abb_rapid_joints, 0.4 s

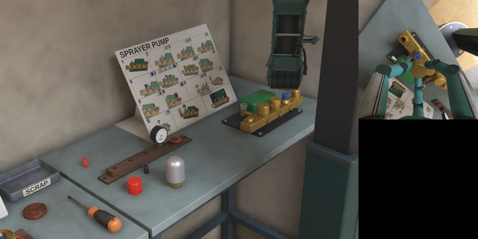R joints 53 9 110 -8 -80 -169, 315 -330 139, 1 1 -100, -42 91 0, 32, tips 0 -24 152, 21 12 152, -22 13 152. Torso joints 811. Base. Camera -556 896 707, 68 -59 -44, -67 -74 -3
MoveAbsJ [52.7,9.2,109.7,-7.6,-79.7,-168.9], vmax, fine, tool0;
g_MoveTo 32.3;
Set_thumb [0.0,-23.5,152.0];
Set_index [21.4,12.4,151.8];
Set_middle [-21.7,12.6,151.8];
Set_torso [811.3];
Set_base [0.0,0.0,0.0];

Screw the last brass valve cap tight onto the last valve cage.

MoveAbsJ [53.4,9.8,109.0,-7.5,-79.2,-169.4], vmax, fine, tool0;
g_MoveTo 17.3;
Set_thumb [0.0,-9.2,145.8];
Set_index [4.4,3.0,143.5];
Set_middle [-4.8,3.2,143.5];
Set_base [-0.1,0.0,0.0];
